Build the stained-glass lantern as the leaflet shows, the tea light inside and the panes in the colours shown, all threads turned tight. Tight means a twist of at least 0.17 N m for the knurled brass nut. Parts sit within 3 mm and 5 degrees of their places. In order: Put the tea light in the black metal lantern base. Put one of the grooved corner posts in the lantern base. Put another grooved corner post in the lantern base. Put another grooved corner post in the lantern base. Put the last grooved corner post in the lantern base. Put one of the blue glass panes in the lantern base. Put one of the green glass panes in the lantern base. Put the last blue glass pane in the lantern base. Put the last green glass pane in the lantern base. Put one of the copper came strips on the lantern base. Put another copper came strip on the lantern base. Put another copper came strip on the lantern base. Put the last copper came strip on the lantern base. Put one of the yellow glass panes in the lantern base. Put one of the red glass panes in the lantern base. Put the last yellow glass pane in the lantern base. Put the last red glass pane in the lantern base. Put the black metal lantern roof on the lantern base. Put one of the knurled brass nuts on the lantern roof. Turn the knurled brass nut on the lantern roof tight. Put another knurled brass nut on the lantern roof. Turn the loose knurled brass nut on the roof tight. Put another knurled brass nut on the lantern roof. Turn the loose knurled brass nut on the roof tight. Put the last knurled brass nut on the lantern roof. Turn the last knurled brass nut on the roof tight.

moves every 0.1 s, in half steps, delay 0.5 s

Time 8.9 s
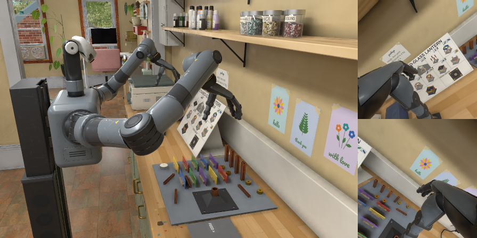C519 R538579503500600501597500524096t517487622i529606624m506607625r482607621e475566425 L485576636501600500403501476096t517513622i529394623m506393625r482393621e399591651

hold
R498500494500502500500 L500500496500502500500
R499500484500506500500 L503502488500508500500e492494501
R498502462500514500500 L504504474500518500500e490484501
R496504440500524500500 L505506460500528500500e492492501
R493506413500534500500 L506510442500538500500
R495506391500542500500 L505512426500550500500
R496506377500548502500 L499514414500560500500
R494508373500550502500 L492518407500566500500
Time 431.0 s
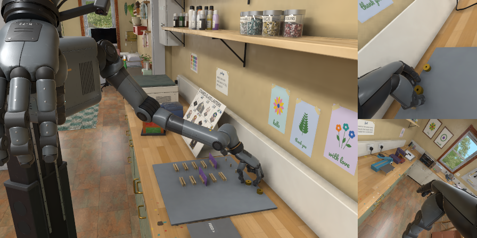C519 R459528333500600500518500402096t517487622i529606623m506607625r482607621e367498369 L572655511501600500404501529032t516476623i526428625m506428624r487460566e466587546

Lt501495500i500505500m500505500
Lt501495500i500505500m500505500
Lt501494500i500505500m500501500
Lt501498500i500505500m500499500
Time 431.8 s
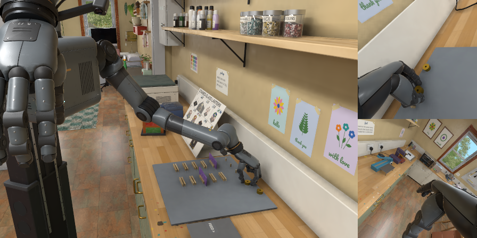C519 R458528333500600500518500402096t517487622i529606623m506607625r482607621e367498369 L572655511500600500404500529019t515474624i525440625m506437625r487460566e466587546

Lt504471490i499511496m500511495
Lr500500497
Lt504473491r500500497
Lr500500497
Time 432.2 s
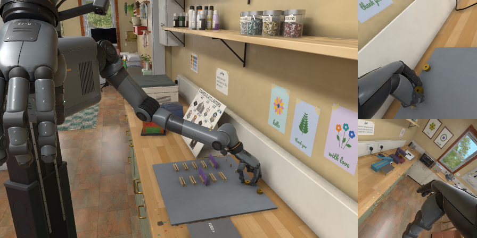C519 R458528333500600500518500402096t517487622i529606623m506607625r482607621e367498369 L572655511500600500404500529018t515474624i525441624m506438624r487460566e466587546

Lr500500497
L502506500r500500497
L502496500
L502480500
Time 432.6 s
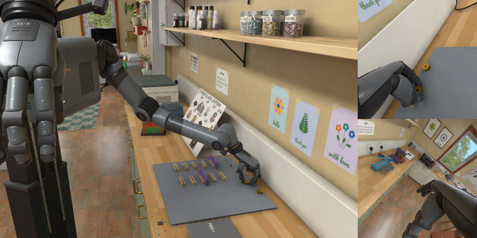C519 R458528333500600500518500402096t517487622i529606623m506607625r482607621e367498369 L571655511500600500404500529015t515472624i524442624m506439624r487460562e466587546

L496456504t503477493i499509497m500510496r500499498
L483438513500498500500t503482495i499507498m500509497
L458438531500492500500t503480494i499508497r500499499
L433446552500488500500t503478493i499510497m500511496r500498499
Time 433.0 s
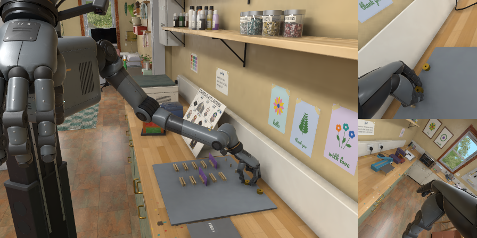C519 R459528333500600500518500402096t517487622i529606623m506607625r482607621e367499369 L572654511500600500404500529015t516471624i525442624m506438624r487460559e466587546

L417454571500486500500t503476492i499511496m500512495
L413456581500486502500t503475491i499512495m500513494e411512571
L410458587500486502500e409502568
L412460589500486502500e408496560
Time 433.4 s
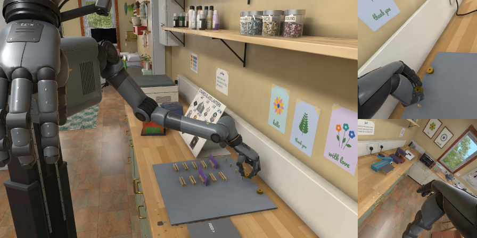C519 R459528333500600500518500402096t517487622i529606623m506607625r482607621e367499369 L568643514500600500404500527015t516471624i525441625m506437625r487459557e460589553

L414464593500484502500e408492554
L416470597500484502500
L420472599500486502500
L421474603500486502500
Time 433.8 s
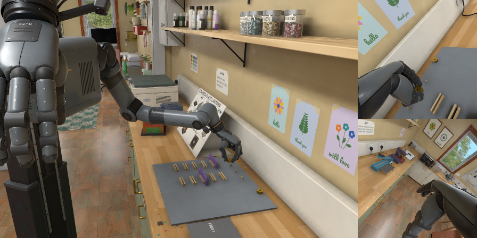C519 R459528333500600500518500402096t517487622i529606623m506607625r482607621e367499369 L550634531501600500401501516014t516470624i525441624m506438625r486457556e442592567

L423478605500486502500
L425482607502486502500
L429484608502486500500
L431486610500486500500
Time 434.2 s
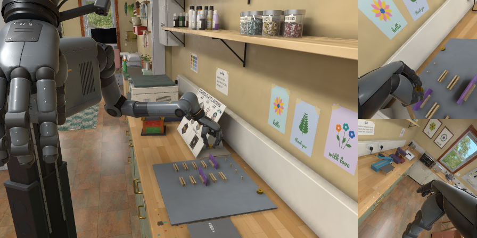C519 R459528333500600500518500402096t517487622i529606623m506607625r482607621e367499369 L532627552501600500400501505014t516470624i525441624m506438625r486457556e421589578

L433488612500486502500t501479493i499510497m500511495
L435490612500486502500t501483495i499508498m500509496
L439492612500486500500t501480494i499509497m500511496
L441496616500484500500t501482495i499509497m500510496
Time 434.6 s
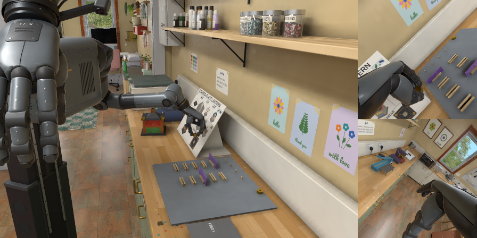C519 R459528333500600500518500402096t517487622i529606623m506607625r482607621e367499369 L516622575501600500400501494014t516470624i525441624m506438625r486457556e403582583

L442498619502484500500t502480493m500511495
L444498619502486500500t503478492i499510496m500512494
L448500619500486500500t503475492i499511496m500513494
L452502621500484500500
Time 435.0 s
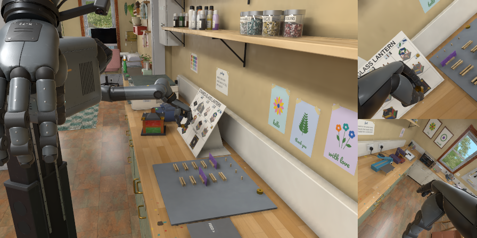C519 R459528333500600500518500402096t517487622i529606623m506607625r482607621e367499369 L501620602501600500402501482015t515470624i525441625m506437625r486457556e389574585

L454506623502484500500
L456506623502484500500
L460508624502484500500
L464510624502484500500
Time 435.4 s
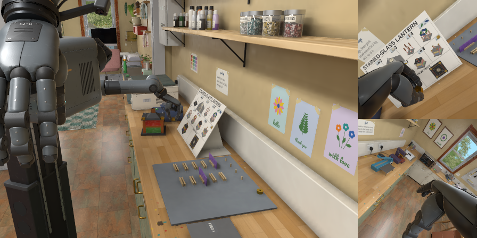C519 R459528333500600500518500402096t517487622i529606623m506607625r482607621e367499369 L490620625501600500404501473014t515471624i525442624m506438625r486457556e383568587

L468512626500484500500
L474514623500484500500
L481514611502486500500
L486514591504488500500
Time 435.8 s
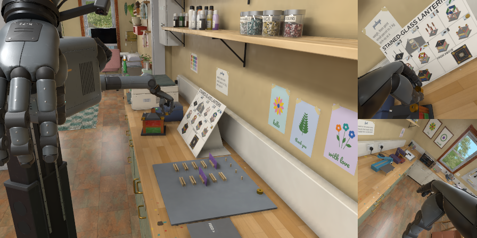C519 R459528333500600500518500402096t517487622i529606623m506607625r482607621e367499369 L480622655501600500408501461014t515470624i525442625m506438625r486457556e386564592

L492508566502490500500
L496504538502494502500
L499502518
L500500504t503479493i499509497m500512495
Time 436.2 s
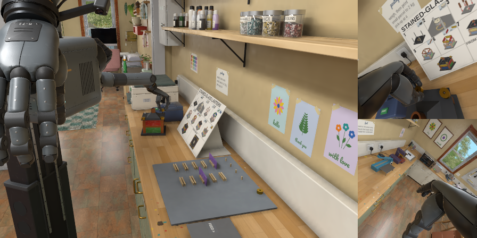C519 R459528333500600500518500402096t517487622i529606623m506607625r482607621e367499369 L475625677501600499412500452014t515470624i525442625m506438625r486457556e398562599

Lt502483495i499508498m500510496
Li499508497
hold
hold
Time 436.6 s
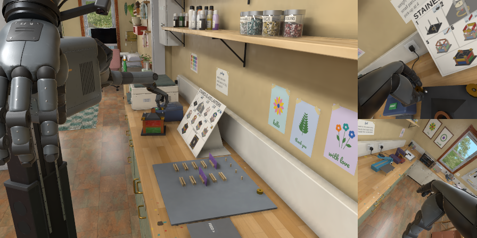C519 R459528333500600500518500402096t517487622i529606623m506607625r482607621e367499369 L474627687500600500415500448014t515470624i525442625m506438625r486457556e407561602

hold
L504506492498500498500
L507512484496500498500
L507514486
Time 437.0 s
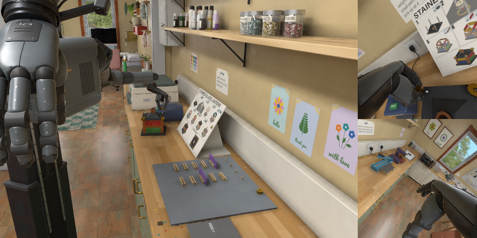C519 R459528333500600500518500402096t517487622i529606623m506607625r482607621e367499369 L474627687500600500415500448015t515471624i525441625m506438625r486457556e407561602

L504514492498500500500
L502514498
L500512500
L500510500
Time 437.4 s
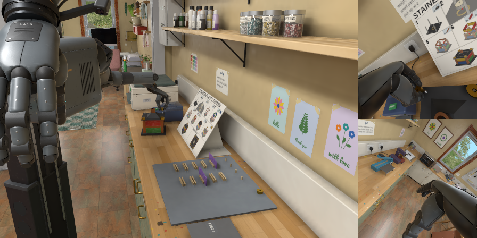C519 R459528333500600500518500402096t517487622i529606623m506607625r482607621e367499369 L475628685501600499415500448015t515471624i525441625m506438625r486457556e406562601

L500508502
L500506502t502480494
Lt502478493i499509497m500511495
Lt503476492i499510497m500512495
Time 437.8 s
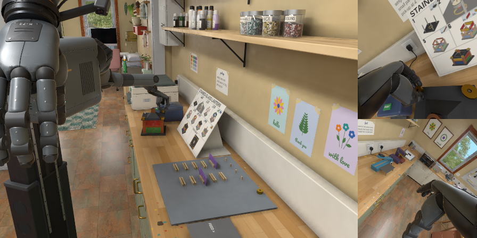C519 R459528333500600500518500402096t517487622i529606623m506607625r482607621e367499369 L475631684501600498415500448015t515471624i525442624m506438625r486457556e408563601

Lt503475491i499510496m500512494
hold
L500506502500504500500
L500506502500508500500
L500506502500512500500
L500506502500516500500
L500506502498520500500
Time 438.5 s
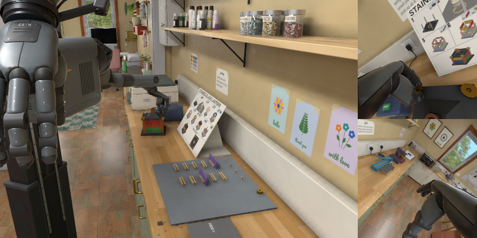C519 R459528333500600500518500402096t517487622i529606623m506607625r482607621e367499369 L475631684501600498415500448014t516471624i524442624m506438624r486457556e408563601

L500504502498520500500t501481494i499508497m500509496
L500504502500516500500t500494499i500503499m500503499
L500504502500510500500t500501500i500499500m500499500
L498500504502504500500t500501500
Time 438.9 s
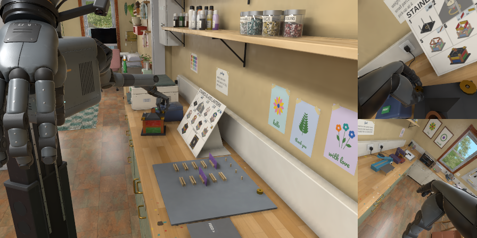C519 R459528333500600500518500402096t517487622i529606623m506607625r482607621e367499369 L475632684501600499411500455014t516471624i525442624m506438624r486457556e410563601

L496498504504500500500t500501500i500498500m500498500
Lt499501500i500498500m500497500
L498498502502496500500t500504500i501494500m500495500r500501502
L498498500500488500500t500503499i501493500m500496500r500501505
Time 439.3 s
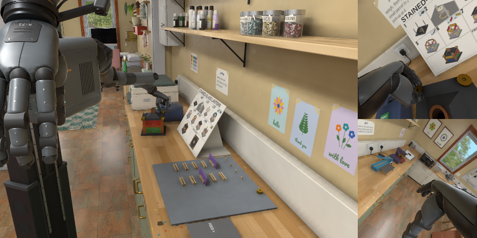C519 R459528333500600500518500402096t517487622i529606623m506607625r482607621e367499369 L475632684501600498406500466017t517473624i525441624m506438624r486457556e413562603

L498500500500476500500t500501500i501493500r500503506
L498502500500452502500t500499500i500497500r500502506e471530476
L500502500500428502500t500498500r500501505e481556459
L504500498500414500500i500501500r500500504
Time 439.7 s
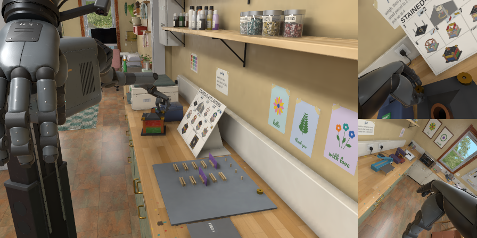C519 R459528333500600500518500402096t517487622i529606623m506607625r482607621e367499369 L475631685501600500406501465023t516475624i525437625m506434624r486457557e412562602

L504498500502406498500m500500501e517558459
L502500500502400500500
R500500500 L504502500500394500500
L504502502500394500500
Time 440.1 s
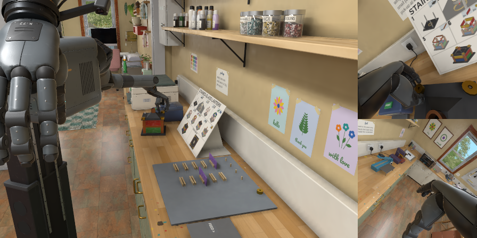C519 R459528333500600500518500402096t517487622i529606623m506607625r482607621e367499369 L474631685499600500423499436027t516475624i526431625m506432624r487460564e407568598

L502500502502402502500
L498498502502424502500
R500500500 L498500500500452502500
L498500500500476502500
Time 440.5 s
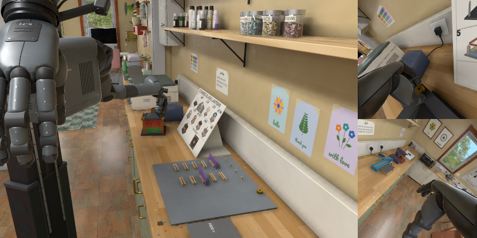C519 R459528333500600500518500402096t517487622i529606623m506607625r482607621e367498369 L475631685501600499485499401027t516475624i525432624m506432625r487460566e414579590

hold
hold
hold
L498500500
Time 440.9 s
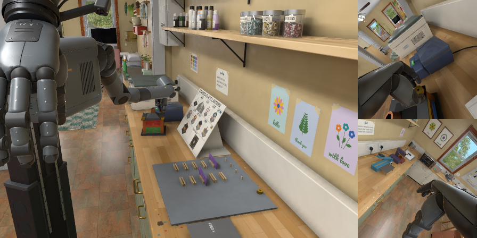C519 R459528333500600500518500402096t517487622i529606623m506607625r482607621e367498369 L475631685501600500542500409026t516475624i525432624m506432625r487460566e430579590

L484498505
L469498510
L467498514
L473500518t500495499
L482500525t501493499
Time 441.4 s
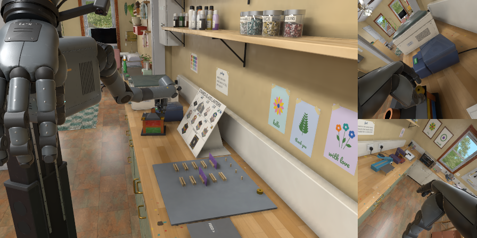C519 R459528333500600500518500402096t517487622i529606623m506607625r482607621e367498369 L475631685500600501543500410026t516475624i525432624m506432625r487460566e431579590

L494500530t502492499
L510500529t503492499
L519500523t503493499
L523500513t502497500
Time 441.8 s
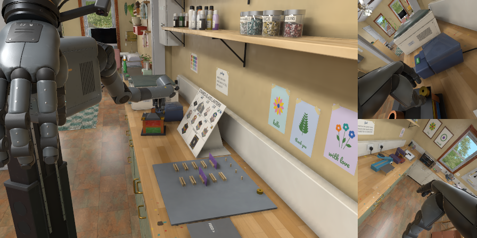C519 R459528333500600500518500402096t517487622i529606623m506607625r482607621e367498369 L470631687500600500543500410032t516480624i525432624m506432625r487460566e428578590

L528498502t501500500
R496500498 L527498492t499503500
L521500483t499505501
R498500500 L513502477t499508501
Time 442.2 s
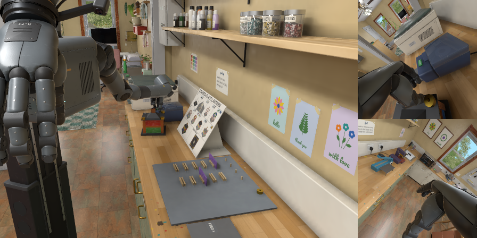C519 R459528333500600500518500402096t517487622i529606623m506607625r482607621e367498369 L469631692500600500543500410024t517472623i525432624m506432625r487460566e432574593

L506500472t498511502
L492500469t496513502
L480502471t494513502
R498502496 L467504482t494511502
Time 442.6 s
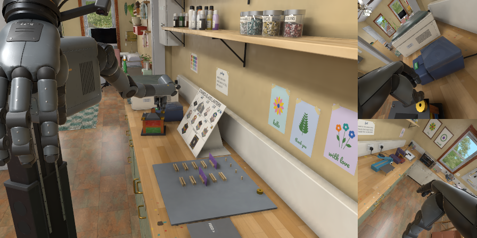C519 R458528333500600500518500402096t517487622i529606623m506607625r482607621e367498369 L475631692500600501543501410018t518466622i525432624m506432625r487460566e436573593

L464504496t494506501
L469502508t499499500
L479502517t501495499
L489500523t502494499
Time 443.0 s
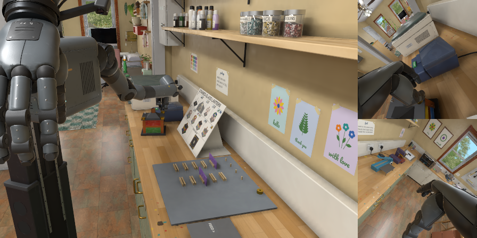C519 R459528333500600500518500402096t517487622i529606623m506607625r482607621e367498369 L476630688500600501543501410025t520473623i525432624m506432625r487460566e432577591

L498498526t503493499
R502500500 L509498523t503494499
L517498521t504494499
R500498502 L527500514t504496500
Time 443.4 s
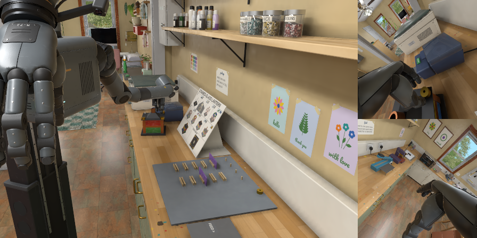C519 R458528333500600500518500402096t517487622i529606623m506607625r482607621e367498369 L469631688500600500543500410033t514481624i525432624m506432625r487460566e428578590

L532500504
L528500494t501501501
L521500483t500504501
L514500475t499506501
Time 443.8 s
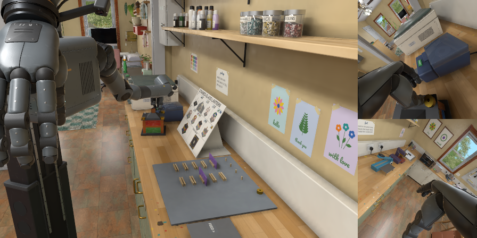C519 R459528333500600500518500402096t517487622i529606623m506607625r482607621e367498369 L468631692500600500543500410026t515474623i525432624m506432625r487460566e432574593

L504500470t498509501
L490500471t496511501
L478502475t495511502
L469502484t494509501
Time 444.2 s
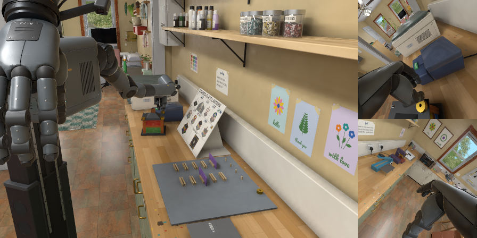C519 R459528334500600500518500402096t517487622i529606623m506607625r482607621e367498369 L474631693500600500543500410019t518468623i525432624m506432625r487460566e437573593

R498500500 L466504494
L470504506t496500500
L477502517t498498500
L487500523t500496500
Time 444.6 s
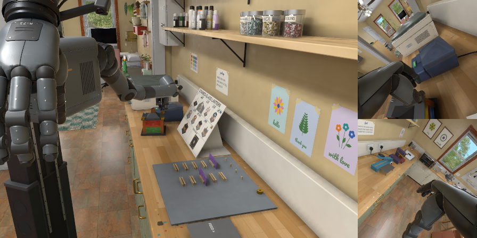C519 R459528333500600500518500402096t517487622i529606623m506607625r482607621e367498369 L476630688500600501543501410025t520473623i525432624m506432625r487460566e432578590

R502500500 L496500526t501495500
L508498525
L517500521t503496499
L525500512t504496499
